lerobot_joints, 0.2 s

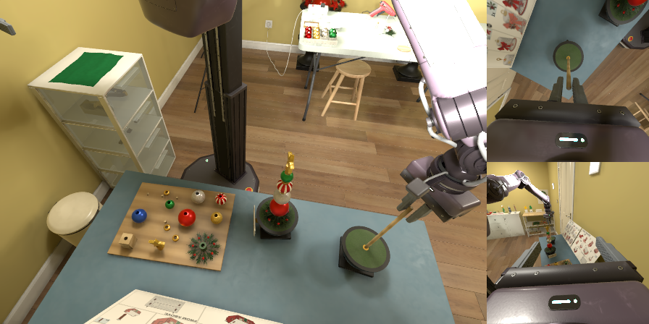R joints 68 49 -62 86 -45 58 -133, 529 -53 552, -17 98 -7, 98 17 10, 110. L joints 11 108 -74 60 -38 43 -144, 144 788 301, 0 0 -100, -53 -85 0, 18. Torso joints 899. Base. Camera 560 669 765, -49 -40 -78, -65 76 1
{"right_j1.pos": 67.7, "right_j2.pos": 49.0, "right_j3.pos": -62.0, "right_j4.pos": 86.5, "right_j5.pos": -45.0, "right_j6.pos": 58.3, "right_j7.pos": -133.4, "right_grip.pos": 100, "left_j1.pos": 11.3, "left_j2.pos": 108.5, "left_j3.pos": -73.7, "left_j4.pos": 60.4, "left_j5.pos": -37.6, "left_j6.pos": 43.1, "left_j7.pos": -143.9, "left_grip.pos": 16, "t1.pos": 899.2, "forward.pos": 0.0, "left.pos": 0.0, "turn_left.pos": 0.0}

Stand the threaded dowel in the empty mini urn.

{"right_j1.pos": 67.7, "right_j2.pos": 49.0, "right_j3.pos": -62.0, "right_j4.pos": 86.4, "right_j5.pos": -45.0, "right_j6.pos": 58.4, "right_j7.pos": -133.4, "right_grip.pos": 100, "left_j1.pos": 11.5, "left_j2.pos": 108.6, "left_j3.pos": -73.8, "left_j4.pos": 60.8, "left_j5.pos": -37.5, "left_j6.pos": 42.9, "left_j7.pos": -143.7, "left_grip.pos": 16, "t1.pos": 899.2, "forward.pos": 0.0, "left.pos": -0.1, "turn_left.pos": 0.0}
